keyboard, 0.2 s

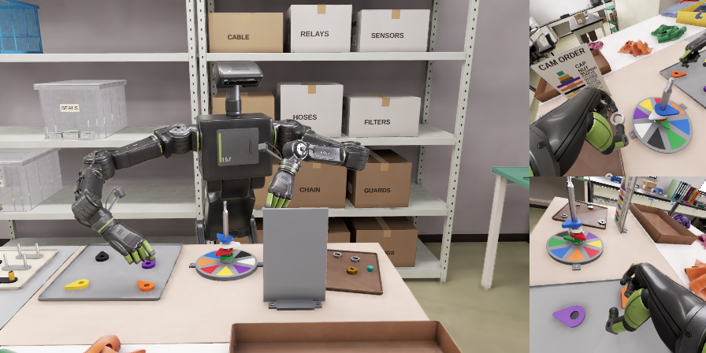R -367 573 1165, 19 92 33, 86 0 -50, 31, tips 16 15 108, 16 78 108, 6 43 74, -10 41 66, -22 39 60. L 1 461 1266, -38 93 3, 9 0 100, 13, tips 18 -27 107, 18 -65 108, 6 -45 63, -10 -43 56, -22 -42 51. Base. Camera 642, 0 26 96, 100 0 0

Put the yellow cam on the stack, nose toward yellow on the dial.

R> a39 f6 s9 e10 L> a25 r19 s2 e1 x13
